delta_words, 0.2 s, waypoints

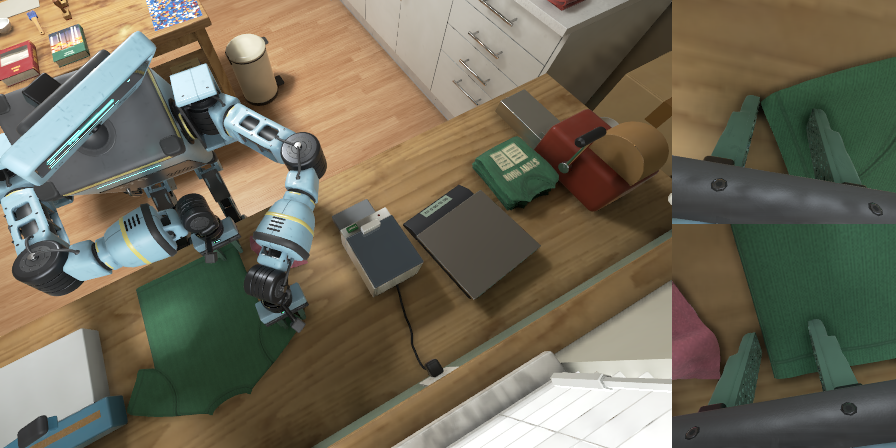R -364 859 310, 6 99 -12, -88 0 -47, 40. L -171 859 121, 10 97 -22, -89 -1 -46, 41. Base. Camera 874, -6 91 41, 100 7 0

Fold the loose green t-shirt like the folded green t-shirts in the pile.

R left 1 down 3 near 1 close 4 L down 4 near 1 tipaway 0 close 6 B500500500
